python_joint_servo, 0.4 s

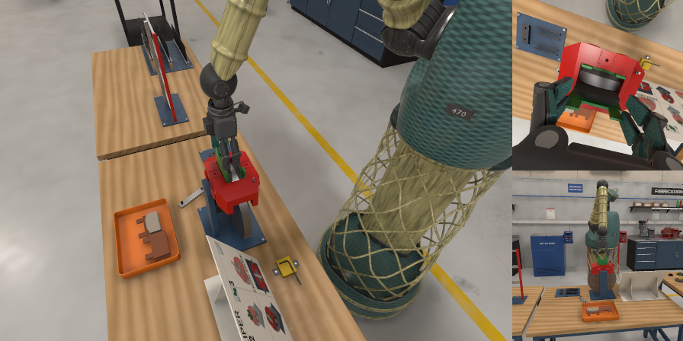R joints 143 10 -20 118 11 -24 -8, 603 -441 380, 0 0 -100, 40 92 0, 88. Torso joints 803. Base. Camera 986 34 944, -51 -47 -72, -68 73 1
arm.servo_j([2.489, 0.173, -0.354, 2.062, 0.194, -0.419, -0.148])
arm.gripper.move(0.088)
torso.move(0.803)
base.move(0.000, 0.000, 0.000)

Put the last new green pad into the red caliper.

arm.servo_j([2.473, 0.181, -0.350, 2.059, 0.194, -0.402, -0.149])
arm.gripper.move(0.078)
